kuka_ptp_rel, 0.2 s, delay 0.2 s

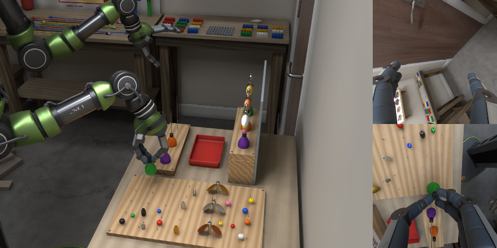R joints -4 -14 119 -22 -75 -142, 412 -235 98, -5 4 -100, -82 56 6, 3, tips 0 -11 145, 12 12 147, -12 7 146. L joints 0 9 109 0 -102 0, 642 221 226, 83 0 -56, -56 0 -83, 126, tips 0 75 145, 12 -74 147, -12 -74 147. Torso joints 778. Base. Camera 126 -1176 826, 33 78 -53, 92 -40 -1

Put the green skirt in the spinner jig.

R: PTP_REL {A1 -3.72, A2 5.64, A3 1.28, A4 -1.80, A5 -7.64, A6 0.22}
R: GRIP(0.0)
